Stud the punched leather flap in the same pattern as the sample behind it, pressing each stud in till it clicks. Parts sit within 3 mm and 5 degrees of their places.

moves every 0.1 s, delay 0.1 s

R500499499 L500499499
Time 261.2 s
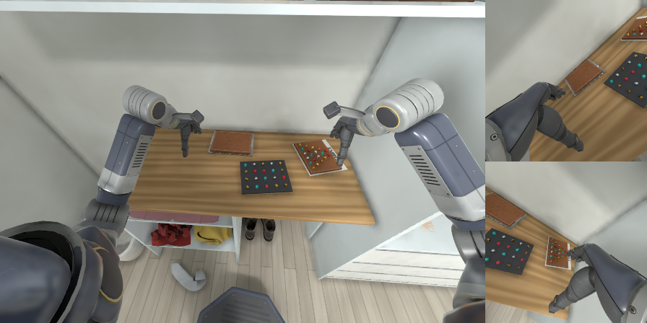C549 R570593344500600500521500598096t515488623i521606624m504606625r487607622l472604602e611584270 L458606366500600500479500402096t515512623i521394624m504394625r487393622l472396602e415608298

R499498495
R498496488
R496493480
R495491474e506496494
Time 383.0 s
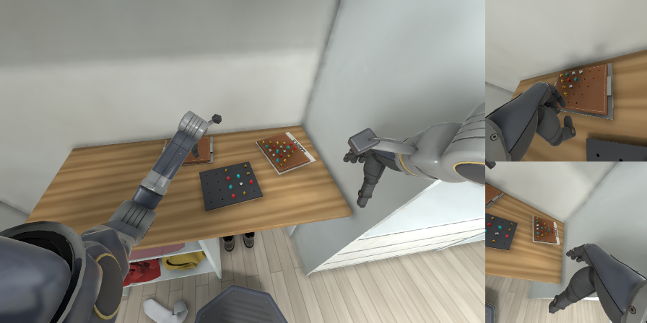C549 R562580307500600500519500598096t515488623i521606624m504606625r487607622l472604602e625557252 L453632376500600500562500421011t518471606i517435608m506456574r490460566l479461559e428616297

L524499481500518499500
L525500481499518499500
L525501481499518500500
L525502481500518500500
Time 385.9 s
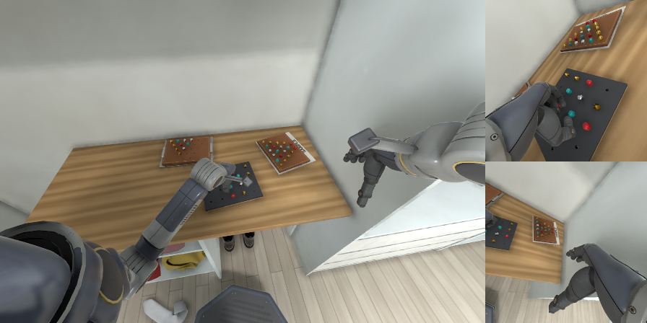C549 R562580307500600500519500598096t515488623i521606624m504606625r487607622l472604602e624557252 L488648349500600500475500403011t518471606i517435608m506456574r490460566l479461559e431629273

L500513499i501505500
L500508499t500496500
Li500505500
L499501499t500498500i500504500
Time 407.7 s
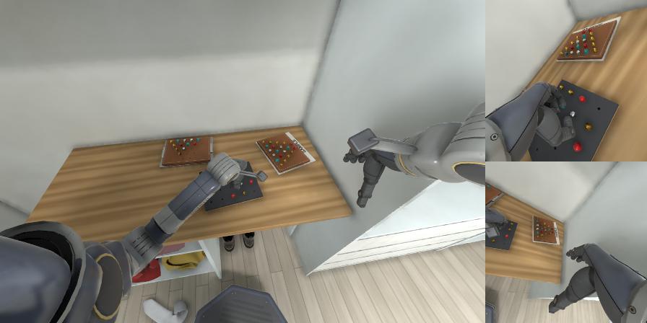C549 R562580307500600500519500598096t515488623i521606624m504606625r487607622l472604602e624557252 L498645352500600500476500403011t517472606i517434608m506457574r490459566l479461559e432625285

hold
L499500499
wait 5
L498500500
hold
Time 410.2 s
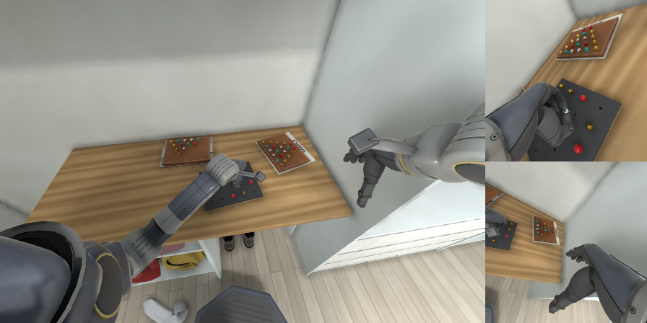C549 R562580307500600500519500598096t515488623i521606624m504606625r487607622l472604602e624557252 L496644354500600500477500403001t518466606i519443608m506456569r490460562l479460556e431624286

L472478522500495499500i501504498m500500497r500500497l500499498
L466481528500494500500m500500497l500500498
L462485530500494500500m500500497r500499497l500500498
L462489531500494500500
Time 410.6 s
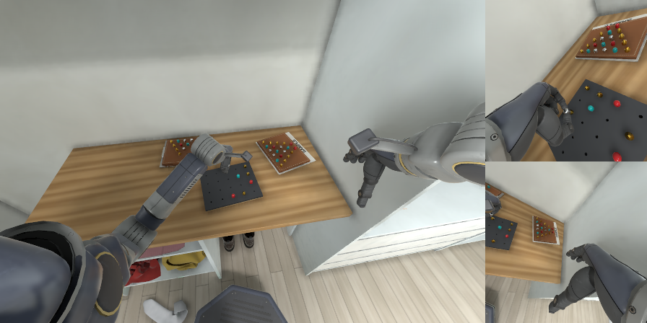C549 R562580307500600500519500598096t515488623i521606624m504606625r487607622l472604602e624557252 L482636366500600500485500401001t518466606i519443608m507456565r490459558l479459553e427619291

L461492532500493500500m500499498l500499498
L461494532500493500500m500499498r499499499e488487511
L461497531501493500500e488487510
L460500531501493500500r499499499
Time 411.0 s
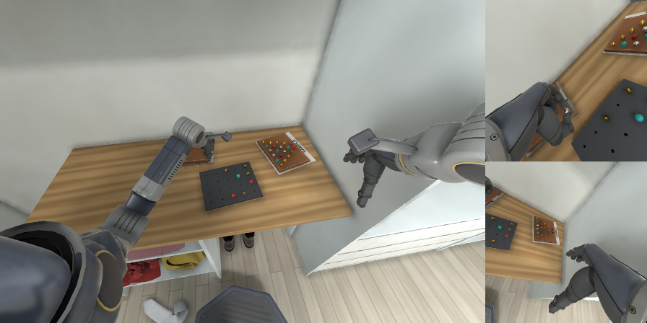C549 R562580307500600500519500598096t515488623i521606624m504606625r487607622l472604602e624557252 L465633381500600500496500400002t518466606i519443608m507455563r490458557l478459551e422614296

L461504531500493500500t500496498i501505497r500499499
L462507531500493500500t500495498i501506497
L465511529501494500500t500494497i501507496
L469514526501495500500t501493497i501508496
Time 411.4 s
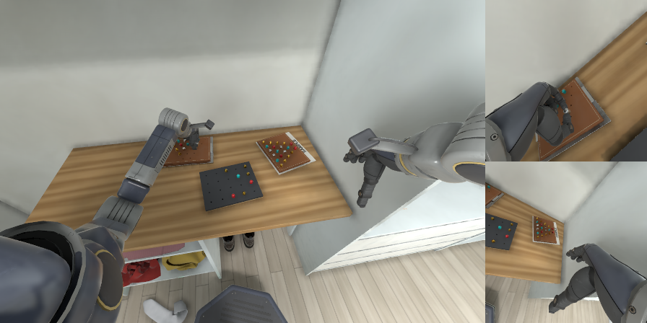C549 R562580307500600500519500598096t515488623i521606624m504606625r487607622l472604602e625557252 L448636396501600499506499400002t517466606i519443608m507455563r490457556l478458551e421609300

L476518519501496500500t501492496i502509495
L484519512501497501500t501491495i502510494
L492517506501498501500
L497512502t501491496i501510495e500500500
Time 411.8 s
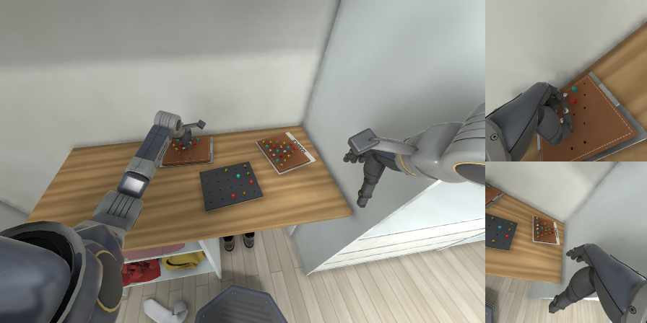C549 R562580307500600500519500598096t515488623i521606624m504606625r487607622l472604602e625557252 L441644402500600500511500401002t518466606i519443607m507455563r490457556l478458551e422608302

L499506499t500495498i501507497
Lt500496499i501506498
hold
hold
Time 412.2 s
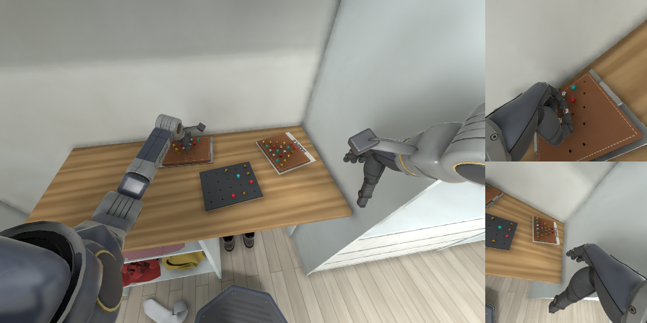C549 R562580307500600500519500598096t515488623i521606624m504606625r487607622l472604602e625557252 L440646403500600500511500401002t517466607i518443608m507455563r490457556l478458551e421608302

Li501505497
hold
hold
hold
hold
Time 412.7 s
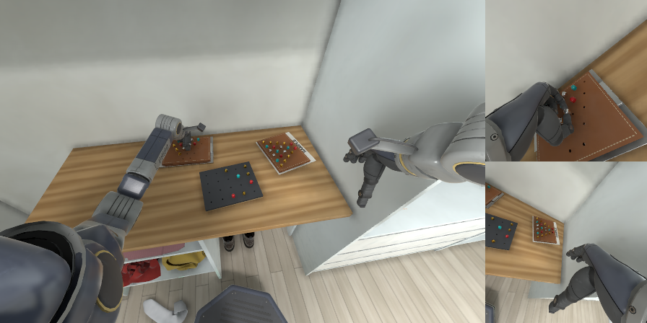C549 R562580307500600500519500598096t515488623i521606624m504606625r487607622l472604602e625557252 L440646402500600500511500401002t517466607i518443608m507455563r490457556l478458551e421608302

L501499499
hold
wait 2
L500503499
L499507499
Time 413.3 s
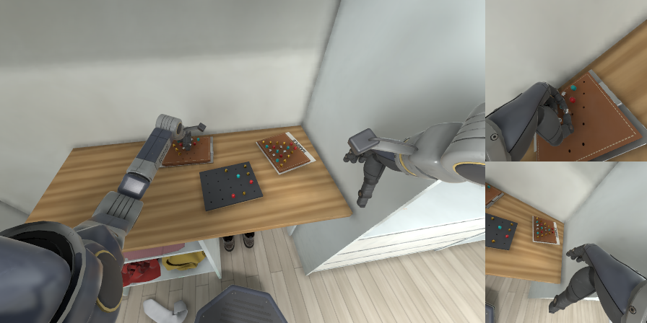C549 R562580307500600500519500598096t515488623i521606624m504606625r487607622l472604602e625557252 L441646403500600500511500401002t517466607i518443608m507455563r490457556l478458551e421608302

L499508499
L500506499
L500504499
L500503499
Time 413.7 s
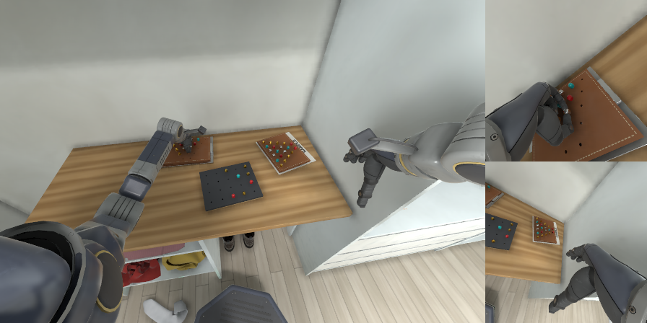C549 R562580307500600500519500598096t515488623i521606624m504606625r487607622l472604602e625557252 L441650403500600500511500401002t517466607i518443608m507455563r490457556l478458551e422609301

L500502499
hold
hold
Lt500496498i501504497
Lt500499499i500501499
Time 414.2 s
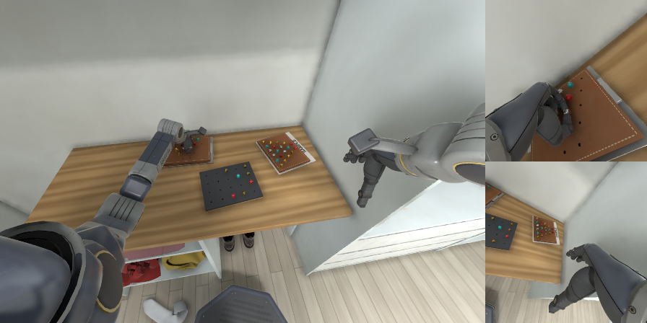C549 R562580307500600500519500598096t515488623i521606624m504606625r487607622l472604602e625557252 L441651403500600500511500401002t517466607i518443608m507455563r490457556l478458551e422609301

Lt500501500i500499500
Lt500503500i500498500
Lt500503500i500498500
hold
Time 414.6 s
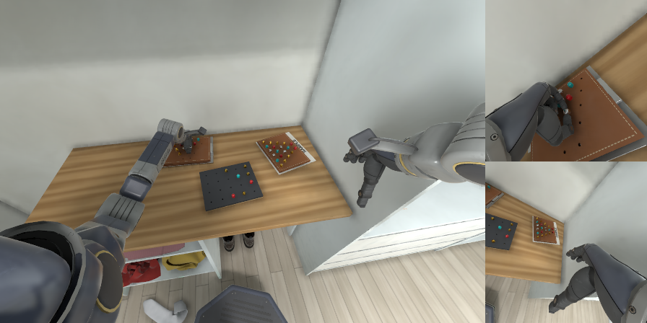C549 R562580307500600500519500598096t515488623i521606624m504606625r487607622l472604602e625557252 L441651403500600500511500401006t517469606i518441608m507455563r490457556l478458551e422609301

L500498499t500499500i499498500m500501503r500501502l500501501
L500495499m500501506r500503503l500501504
L500491499t501496500i501505500m500501511r500502510l501502508
L500491498t501495500
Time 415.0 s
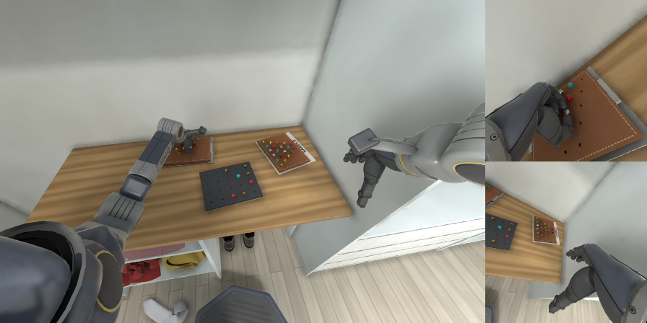C549 R562580307500600500519500598096t515488623i521606624m504606625r487607622l472604602e625557252 L441649402500600500511500401004t517468607i518440608m507457569r490460561l478460555e422609301

L500492498i500505500
Lt500497500i501505500
Li501505500
L500500498t499498500
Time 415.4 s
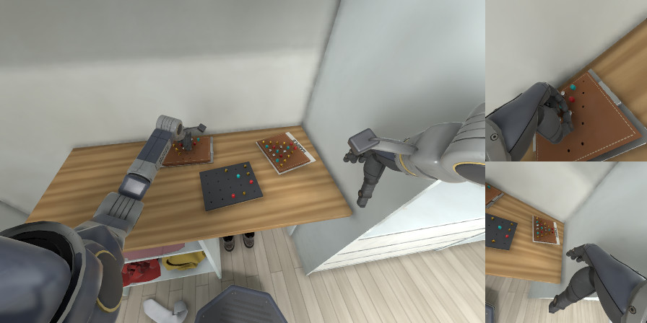C549 R562580307500600500519500598096t515488623i521606624m504606625r487607622l472604602e625557252 L441647402500600500511500401000t518463607i519448608m507457574r490460566l479461559e421609301

L500501498t500497500
L500502499t500496500
L499503499t500495499
L499507498t500498498i500502498m500500499r500500499
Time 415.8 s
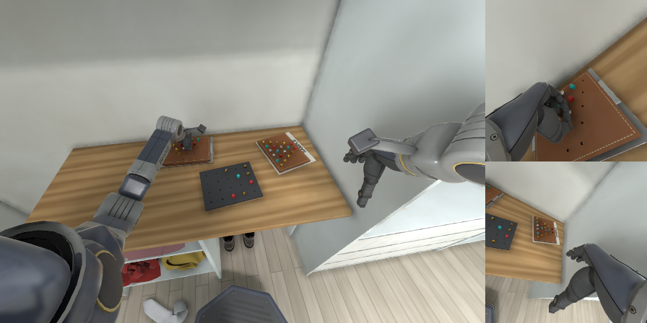C549 R562580307500600500519500598096t515488623i521606624m504606625r487607622l472604602e625557252 L441648402500600500511500401000t517460607i520449608m507457574r490460566l479461559e422609301

L499511497t500498498i500503498m500500497r500500497l500500498
L498517496t502487491i502513491
L498523495t504476482i505522482m500500497r500500497l500500497
L498528494t506471476i506526476m500500497r500500497
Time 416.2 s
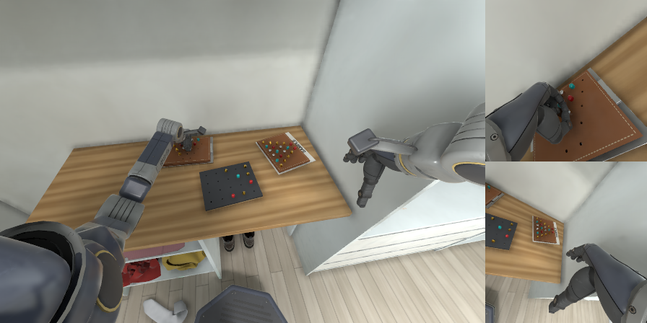C549 R562580308500600500519500598096t515488623i521606624m504606625r487607622l472604602e624557253 L440649403500600502511502401000t517460604i520449605m507457572r490460564l479461557e421610301

L498531493i506526478m500500497r500500497l501499498
L497532493t506471478m500500497r500500497l501499498
Lt506473480m500500497r500500497l501499498
Li506528480m500500497l500500498
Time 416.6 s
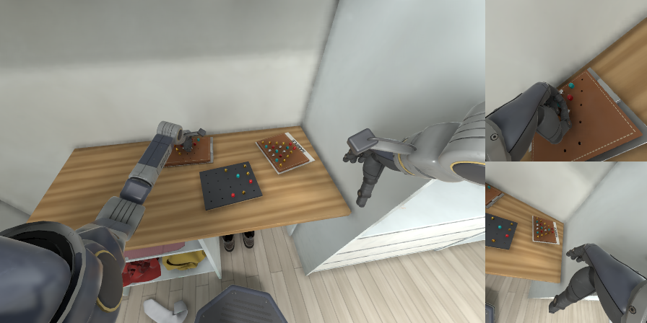C548 R562580308499600501519499598096t515488623i521606624m504606625r487607622l472604602e624557254 L440650404501600505510505401000t517458602i520447604m507456567r490460560l479460554e421611302

Lm500500497r500499498l500500498
L497529495i506527482
L498518496t504481489i504520489m500500501r500500501l500500501
L499506498t501498500i500502500m500500506r500501504e498495504
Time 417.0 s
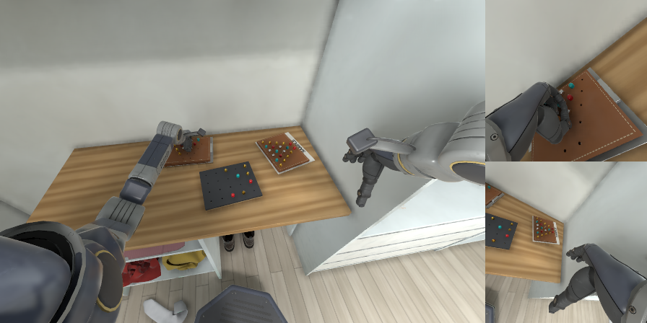C548 R562580308499600501519499598096t515488623i521606624m504606625r487607622l472604602e624557254 L440650404501600504510504401000t517458602i520447604m507456564r490459558l479460552e421611302

L500498499t500512504i498489503m499499508l500501505
L500490499t500514504i498486503m499500506r500500506
L503481497m500500504r500499504l500500503
L506476494500501500500t500506501m500500502r500499503l500500502
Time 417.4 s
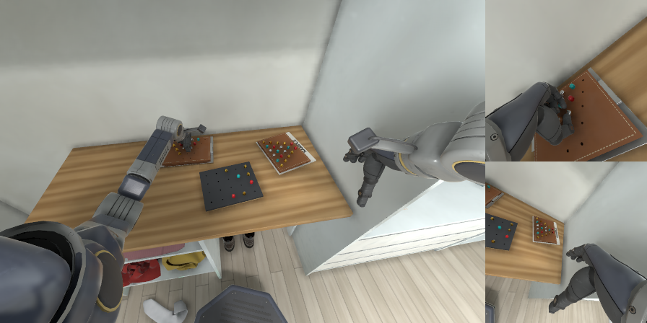C549 R562580307500600500519500598096t515488623i521606624m504606625r487607622l472604602e625557251 L441645402500600500511500401010t517471607i518435607m506457573r490460565l478461558e421608301

L513476489500503500500t500501499
L522476484500504500500t500500499
L531480478500505500500l501500501
L538483473500507500500
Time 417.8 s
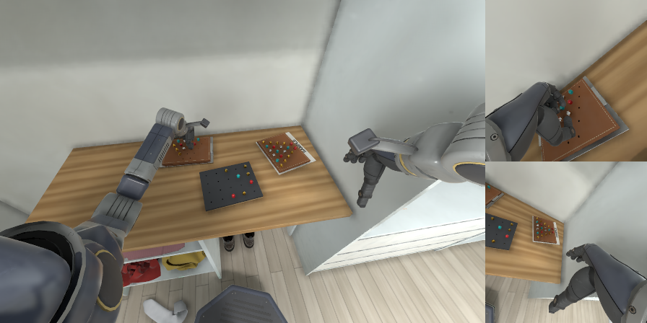C549 R562580307500600500519500598096t515488623i521606624m504606625r487607622l472604602e625557252 L448636397500600500506500400012t517472606i518434608m506456574r490459566l478461559e421608301

L541488470499508500500e504506496
L542493469499508500500e505506496
L542497469500508500500e508508495
L543501469500508500500e510509496
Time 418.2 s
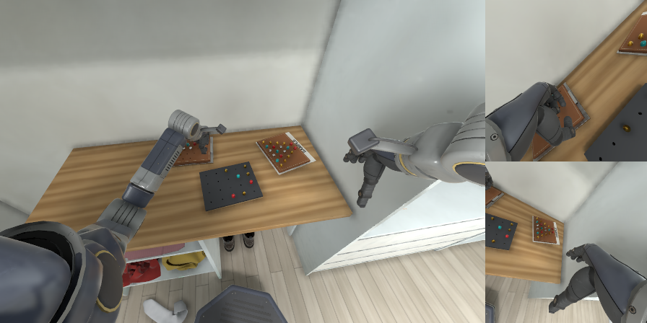C549 R562580307500600500519500598096t515488623i521606624m504606625r487607622l472604602e625557252 L466632383500600500494500400012t517472606i518434608m506456574r490459566l479461559e423612299

L543505469499508499500
L541508470499508499500
L539513472500508500500
L534518475500507500500
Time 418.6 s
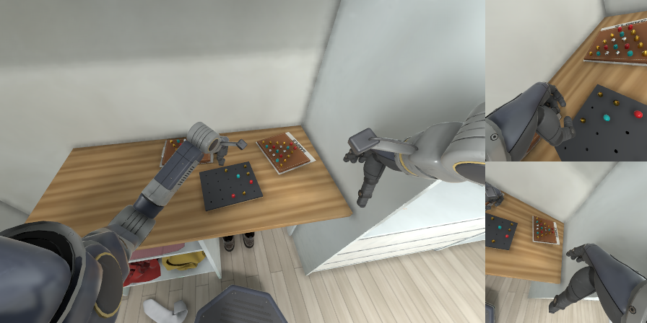C549 R562580307500600500519500598096t515488623i521606624m504606625r487607622l472604602e624557252 L487635368500600500481500402012t517472606i518434608m506456574r490459566l479461559e429618295

L526521480500505500500
L517522487500503500500e504507492
L509518493
L503513497
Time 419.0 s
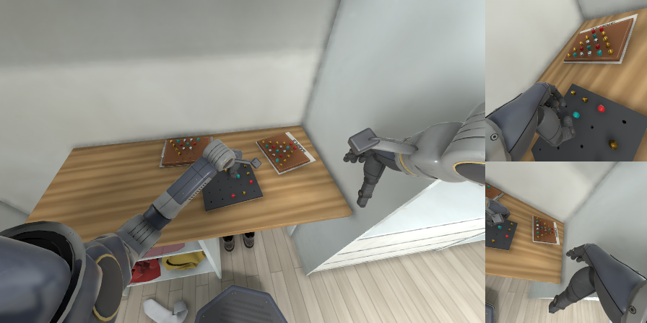C549 R562580307500600500519500598096t515488623i521606624m504606625r487607622l472604602e624557252 L495644362500600500476500403012t517472606i518434608m506456574r490459566l479461559e431621291

L500507498500501500500
L499502499
hold
hold
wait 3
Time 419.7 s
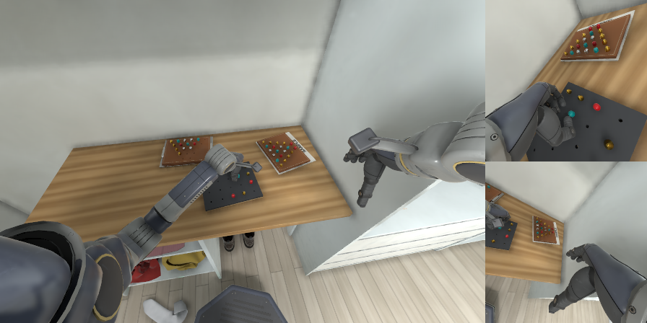C549 R562580307500600500519500598096t515488623i521606624m504606625r487607622l472604602e624557252 L496646362500600500475500403012t517472606i518434608m506456574r490459566l479461559e431622290

L499500500
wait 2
L499499499
hold
L499501499
L499507499
L499514499t500496500i500504500
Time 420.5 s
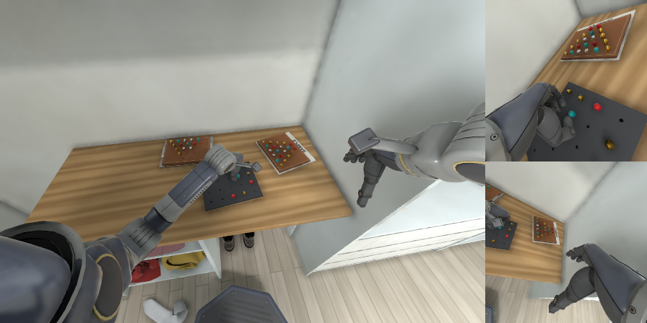C549 R562580307500600500519500598096t515488623i521606624m504606625r487607622l472604602e624557252 L496647362500600500475500403012t517472606i518434608m506456574r490459566l479461559e431622289

L500513499t500495500i500505500
L500508499i500505500
Li500505500
Lt500499500i500505500
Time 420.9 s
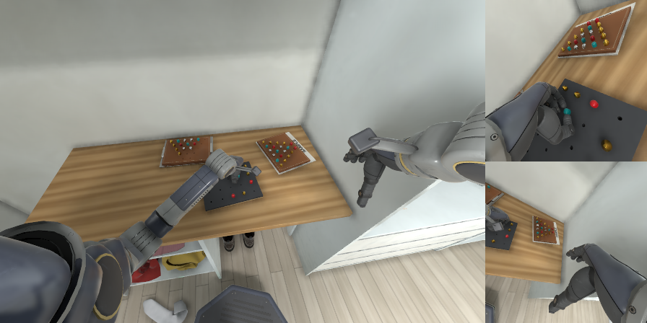C549 R562580307500600500519500598096t515488623i521606624m504606625r487607622l472604602e624557252 L496652362500600500475500403005t517467606i518439608m506456574r490459566l479461559e432624287

L499501498t500499500i500505500
L499500498t500501500i500501500
L499497499t501497498i501503498m500500499r500500499l500500499
L499492499t501493496i501506496m500500497r500500497l500500497
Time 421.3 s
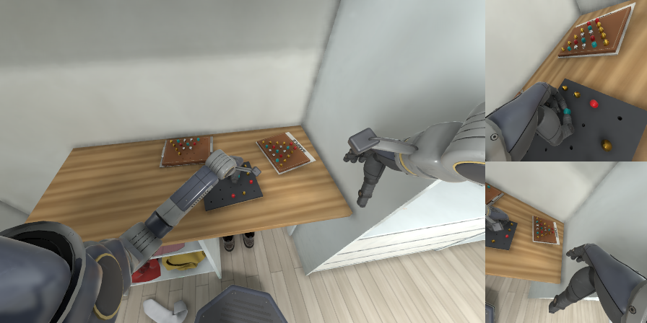C549 R562580307500600500519500598096t515488623i521606624m504606625r487607622l472604602e624557252 L496652362500600500475500403003t517467607i518442608m506456574r490459566l479461559e432624287

L498484501t501492496i501507496
L494479503500499499500t500497498i500504498m500500497r500500497l501500497
L486476506500497499500t500498499i500503499m500500497r499500497
L477476511500496500500m500500497l500500498e491489511
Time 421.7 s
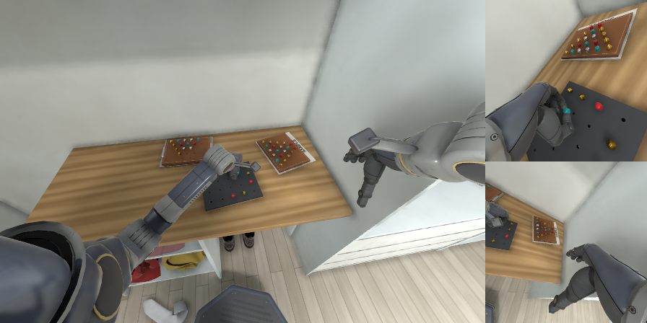C549 R562580307500600500519500598096t515488623i521606624m504606625r487607622l472604602e624557252 L494644363500600500476500403001t518466605i518442607m506456570r491459562l479461556e431621290

L467477517500495500500m500500497r500500497l500500498e487488511
L460480521500493500500t500496499i501505498m500500497l500500498e487489509
L456485522500492500500m500500497r500499497l500499498e487490506
L455489523500492500500
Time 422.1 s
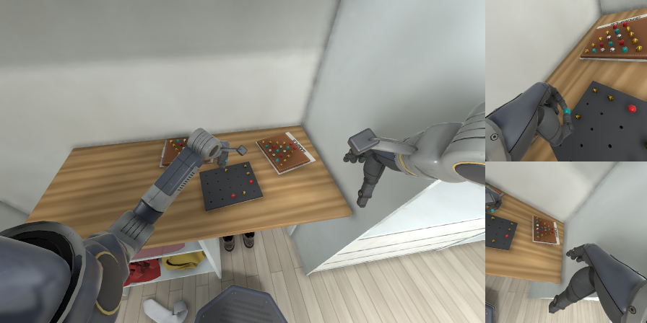C549 R562580307500600500519500598096t515488623i521606624m504606625r487607622l472604602e624557252 L479635371500600500485500401001t518466606i518442607m506456566r490460559l479460553e425617294

L455494524500492500500m500499497r500499498l500499498
L454497524500492500500
L454501524500492500500i501505498r500499499l500499499
L455505523501492500500e490492503
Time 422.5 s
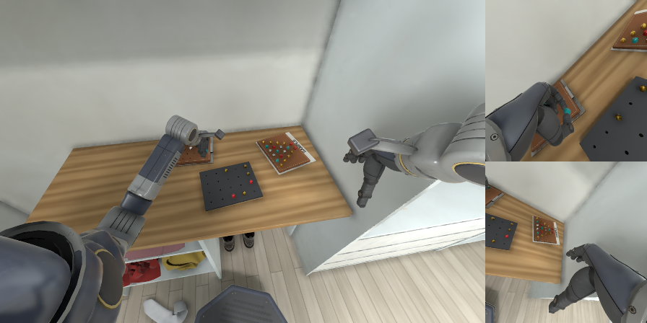C549 R562580307500600500519500598096t515488623i521606624m504606625r487607622l472604602e625557252 L458633383501600499498499400002t517466606i519443608m506455563r490458557l478459551e421614295

L458510521501492501500t501495498i501506497r499499499e491493502
L462515519500493501500t501496498i501505497r499499499e495495502
L471519514500495500500t501495498i501506497e498498501
L481520509501496500500t500493497i501507497
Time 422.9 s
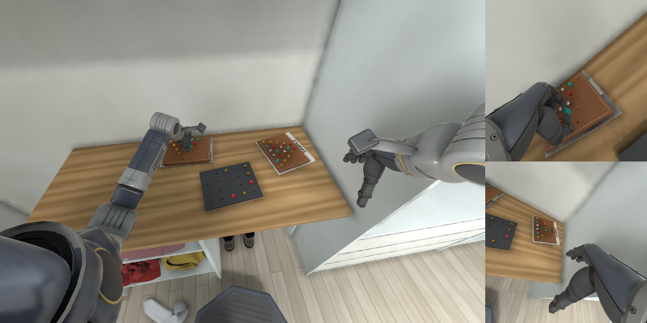C549 R562580307500600500519500598096t515488623i521606624m504606625r487607622l472604602e625557252 L443638392500600499508499400002t518466606i519443608m506455563r490457556l478458551e418611296

L490518504t500492497i501508496
L496513501t501496498i501504497
L499506500t501496498
hold
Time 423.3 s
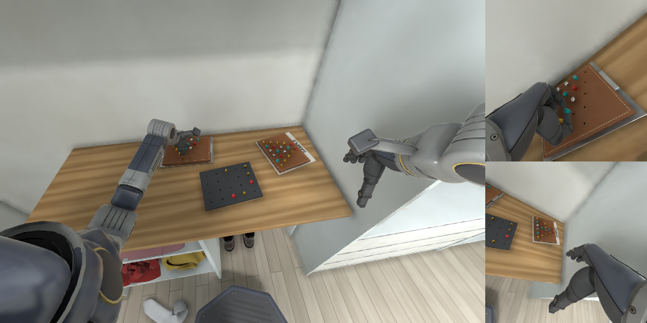C549 R562580307500600500519500598096t515488623i521606624m504606625r487607622l472604602e625557252 L437646395500600500511500401002t518466606i519443608m506455563r490457556l478458551e418613295

Li501505498
hold
hold
hold
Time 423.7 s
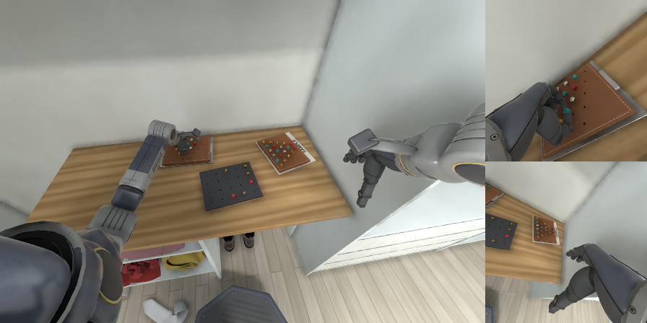C549 R562580307500600500519500598096t515488623i521606624m504606625r487607622l472604602e625557252 L437646395500600500511500401002t518466606i519443608m506455563r490457556l478458551e418613295

hold
L501499498
hold
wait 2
L500504500
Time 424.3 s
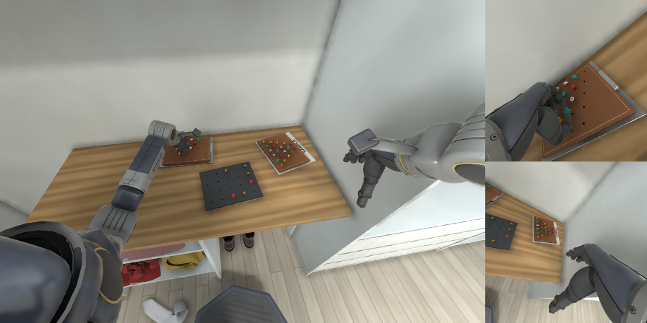C549 R562580307500600500519500598096t515488623i521606624m504606625r487607622l472604602e625557252 L437646395500600500511500401002t518466606i519443608m506455563r490457556l478458551e418613295

L500508500
L500508499
L500506499
L500505499
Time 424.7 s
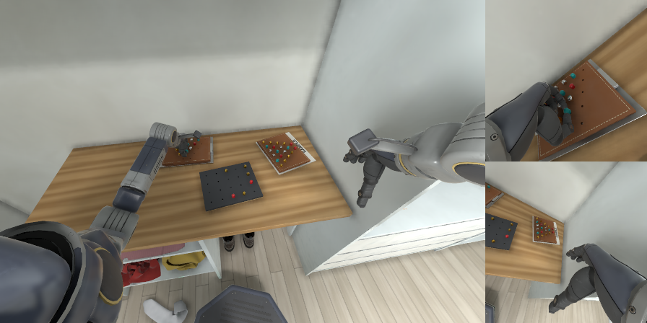C549 R562580307500600500519500598096t515488623i521606624m504606625r487607622l472604602e625557252 L437649395500600500511500401002t518466606i519443608m506455563r490457556l478458551e419613294

L500504499
Lt500495498i500506497
Lt501494498i501507497
Lt501493498i502508497
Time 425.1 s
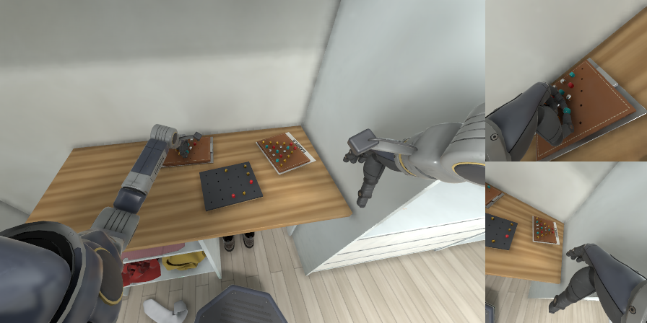C549 R562580307500600500519500598096t515488623i521606624m504606625r487607622l472604602e625557252 L437650395500600500511500401001t518465605i519443607m506455563r490457556l478458551e419614294

Lt501492497i502508496
Lt501490496i501510495
hold
hold
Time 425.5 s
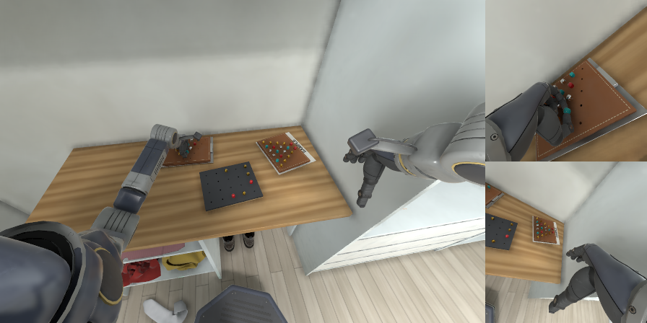C549 R562580308500600500519500598096t515488623i521606624m504606625r487607622l472604602e625557252 L437650395500600500511500401001t518465605i519444607m506455563r490457556l478458551e419614294

hold
L500498499
L500494499
L500491499t501492497i502508495
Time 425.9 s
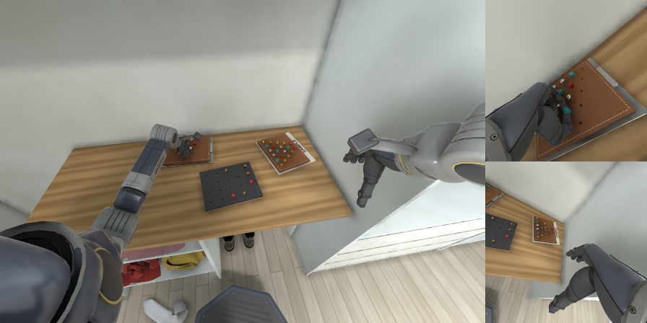C549 R562580307500600500519500598096t515488623i521606624m504606625r487607622l472604602e625557252 L437650395500600500511500401001t518465605i519444607m506455563r490457556l478458551e419614294

L499491499t501496499i501505497
Lt501497499i501504498
hold
hold
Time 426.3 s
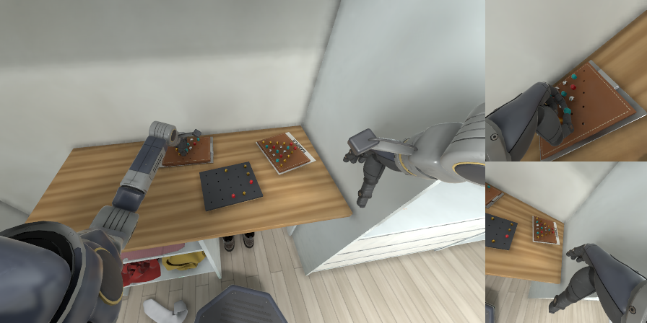C549 R562580307500600500519500598096t515488623i521606624m504606625r487607622l472604602e625557252 L437647395500600500511500401001t518466606i519443608m506455563r490457556l478458551e419613295

hold
Lt500496498i500503499
Lt500496498i500504499
Lt499498502i500501502m500501512r501503510l501503509
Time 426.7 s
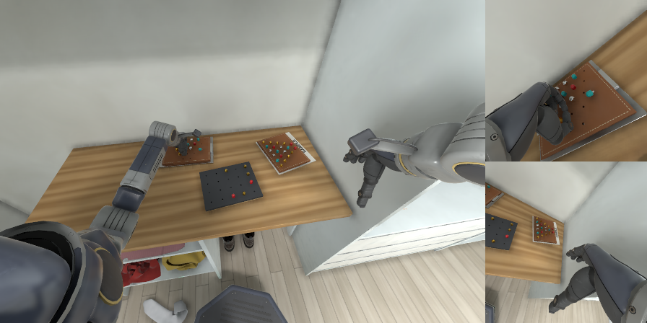C549 R562580307500600500519500598096t515488623i521606624m504606625r487607622l472604602e625557252 L437647395500600500511500401000t518462604i519448605m506455563r490457556l478458551e419613295

Lt499498502
Lt500497502m500500509r500501508
Lt500501500
Lt500498499i500503499m500500499r500500499l500499499
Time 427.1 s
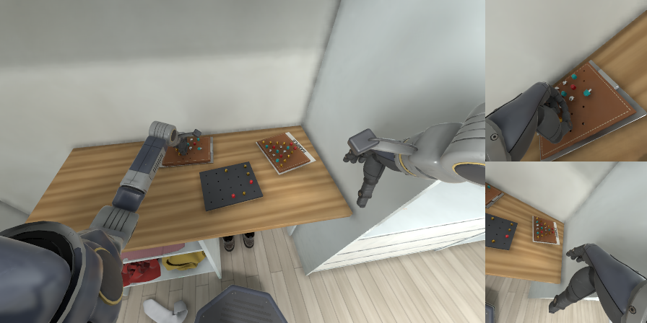C549 R562580307500600500519500598096t515488623i521606624m504606625r487607622l472604602e625557252 L437647395500600500511500401000t517460607i519448608m506456574r490460565l479461559e419613295

Lm500500497r500500497l500500498
L500495499t500499499i500501499r500500498
L500489499t500504500i499494500m500500499r499500500
L503482500500499500500t500510501i498487500m500500502r500500502l500500501
